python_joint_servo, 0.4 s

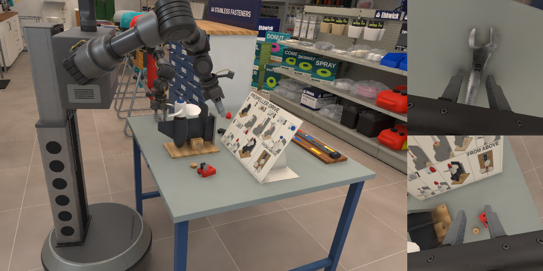R joints 124 30 -125 117 -57 -6 -12, 567 -219 270, 42 4 -91, 9 -100 0, 34. L joints 85 55 -123 127 -60 -24 82, 342 348 13, 0 0 -100, 97 25 0, 40. Torso joints 691. Base. Camera 299 -1325 676, 16 90 -41, 99 -15 6
right.servo_j([2.166, 0.521, -2.181, 2.036, -0.996, -0.098, -0.213])
right.gripper.move(0.034)
left.servo_j([1.488, 0.953, -2.155, 2.221, -1.050, -0.419, 1.427])
left.gripper.move(0.040)
torso.move(0.691)
base.move(0.000, 0.000, 0.000)

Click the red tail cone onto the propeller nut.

left.servo_j([1.511, 0.957, -2.151, 2.242, -1.072, -0.406, 1.449])
base.move(0.000, 0.000, -0.001)
